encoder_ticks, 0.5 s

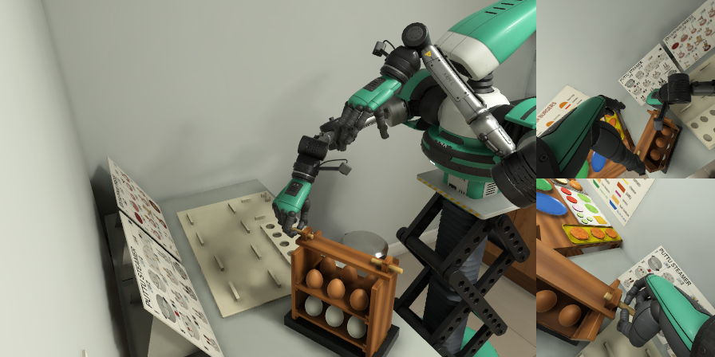R joints 72 13 -63 77 51 -71 24, 585 55 251, 0 2 -100, 85 53 1, 1, tips 18 34 106, 19 57 108, 6 45 64, -10 42 57, -22 41 52. L joints 97 37 -51 107 69 -113 56, 457 125 512, 0 0 -100, -100 0 0, 96, tips 15 12 123, 21 -106 124, 4 -106 125, -13 -107 122, -28 -104 102. Torso joints 329. Base. Camera 911 834 829, -28 -85 -44, -94 34 -4
2868,2201,1332,2923,2623,1244,2324,1,18,34,106,19,57,108,6,45,64,-10,42,57,-22,41,52,3152,2472,1467,3263,2833,766,2689,96,15,12,123,21,-106,124,4,-106,125,-13,-107,122,-28,-104,102,329,0,0,2048

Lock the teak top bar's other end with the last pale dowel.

2867,2200,1331,2923,2622,1245,2325,8,18,29,107,18,63,108,6,45,65,-10,41,58,-21,41,53,3152,2472,1466,3263,2832,766,2689,96,15,12,123,21,-106,124,4,-106,125,-13,-107,122,-28,-104,102,329,0,0,2048
